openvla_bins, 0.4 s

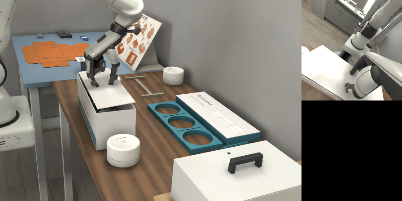R -178 -66 1333, 5 91 41, -94 18 -29, 19, tips 22 38 176, 22 94 178, 10 63 91, -14 60 81, -31 59 74. Base. Camera 655, 5 -91 -41

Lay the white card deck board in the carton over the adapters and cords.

127 133 132 130 128 129 7 128 128 128 128 128 128 128 128 128 128 128 128 128 128 128 128 128 128
